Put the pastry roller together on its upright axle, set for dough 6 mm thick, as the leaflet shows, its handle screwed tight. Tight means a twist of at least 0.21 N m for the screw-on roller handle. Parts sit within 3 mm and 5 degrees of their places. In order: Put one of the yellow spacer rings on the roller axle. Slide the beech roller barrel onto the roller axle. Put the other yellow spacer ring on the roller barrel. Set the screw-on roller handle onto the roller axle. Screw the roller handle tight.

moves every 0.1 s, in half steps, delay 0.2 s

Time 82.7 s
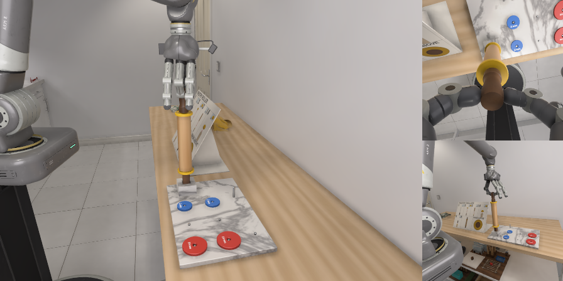C521 R480544458500600500492500400023t500475657i530598675m500521659r470595676e384457442

R500500500500522500500
R500500500500520500500
R500500500500516500500
R500500500500514500500
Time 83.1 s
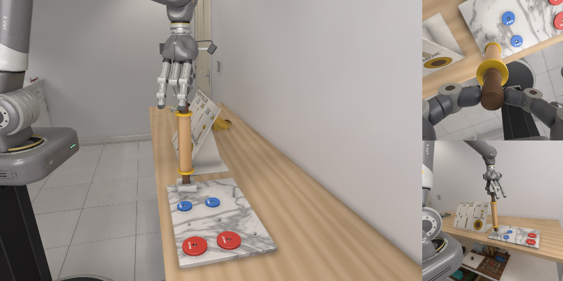C521 R480544458500600500474500403023t500475657i530598675m500521659r470595676e384457442

R500500500500514500500
R500500500500512500500
hold
hold
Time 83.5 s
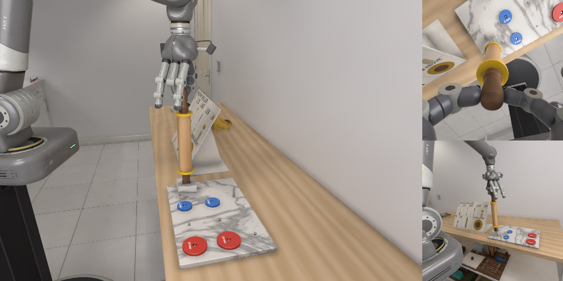C521 R480544458500600500464500407023t500475657i530598675m500521659r470595676e384457443

Rt500510495m500482491
Rt500504498m500493497
Rt500499500m500500501
Rt500498500m500501500
Rt500497500m500502500
Rt500496500m500503499
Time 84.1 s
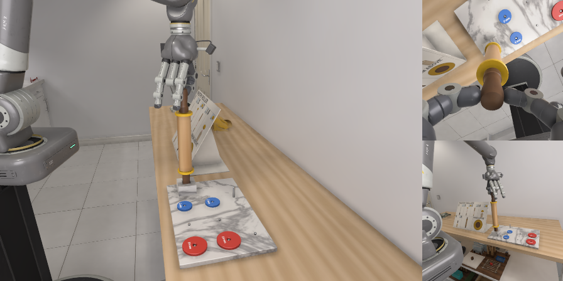C521 R480544458500600500463500407025t500474657i530598675m500522660r470595676e384457443

hold
Rt500499500m500502500
Ri500507496m500502500r500508496
Ri500515491r500517491
Rt500500501i500520487r500517490
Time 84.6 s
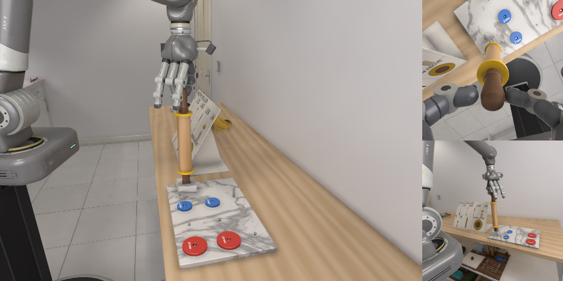C521 R480544458500600500463500407033t500470657i530598675m500526659r470595676e384457443

Ri500517488r500516489
Ri500510492r500514490
Ri500506494
Ri500504496r500506495
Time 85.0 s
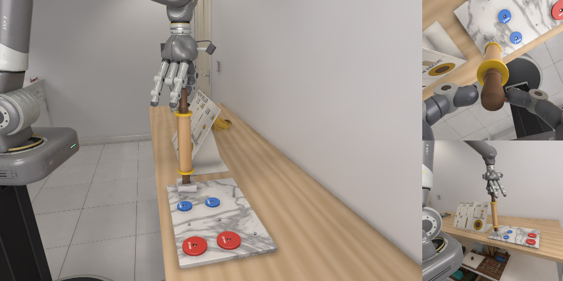C521 R480544458500600500463500407034t500470657i530618663m500527660r470613666e384457443

Rt500497500i500505496m500504500r500502498
R500492500t500493501i500503497m500507501r500502498
R500480500i500505496r500504496
R500462500t500495500i500502498
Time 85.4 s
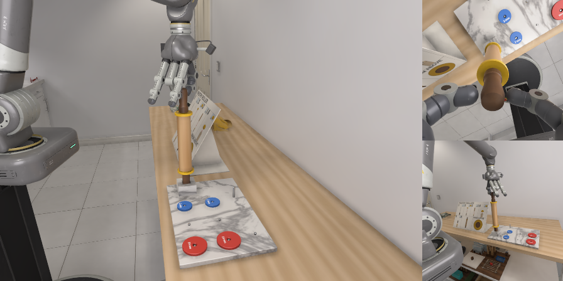C521 R480544458500600500463500407035t500470658i530621661m500528660r470622660e384457443

R500448500m500502500
R500436500r500503497
R500430500
R500434500r500503497
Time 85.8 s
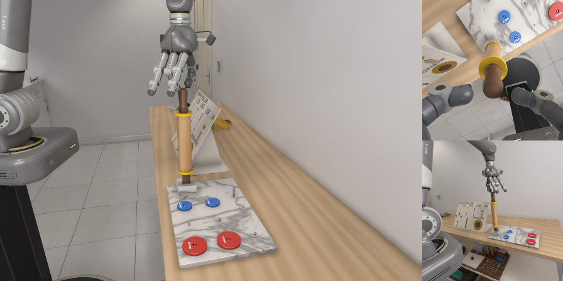C521 R480536458500600500463500407047t500464658i530624657m500534660r470622660e383456443

R500446500
R502464500
R502478500r500503497
R500490500
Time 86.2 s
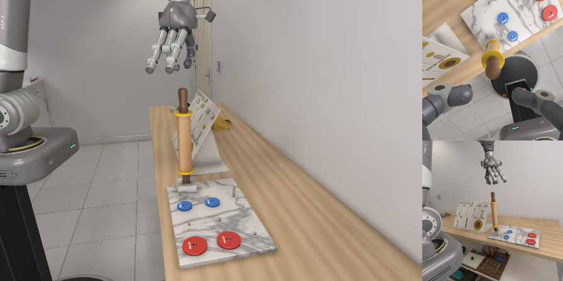C521 R480521458500600500463501407048t500463658i530624657m500535660r470621661e382456443

hold
Rr500503497
hold
Rr500503497
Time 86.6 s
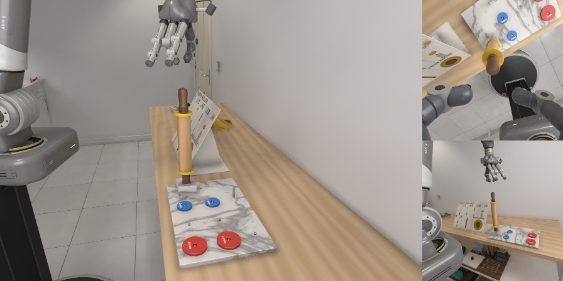C521 R480519458500600500463500407048t500463658i530624657m500535660r470618663e383456443

Rr500503497
Rr500503497
Rr500503497
hold
Rr500505496
Rr500506495
Rr500505496
Rr500505496
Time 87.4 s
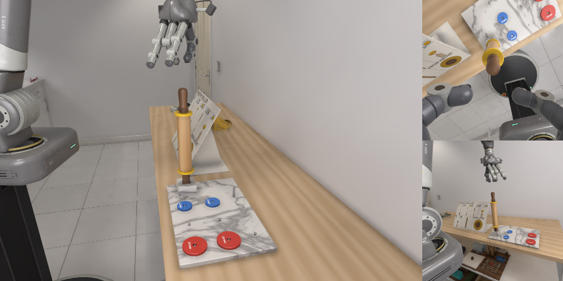C521 R480519458500600500463500407048t500463658i530624657m500535660r470617664e383456443

Rr500505496
Rr500505496
hold
hold
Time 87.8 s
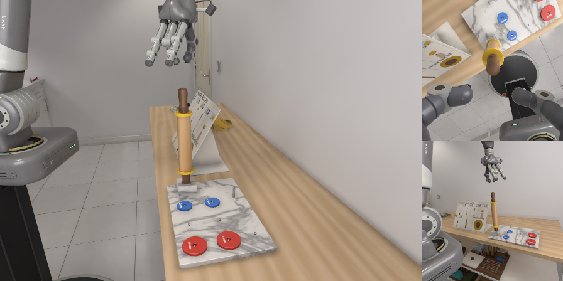C521 R480519458500600500463500407048t500463658i530624657m500535660r470622659e383456443

Rr500502498
done
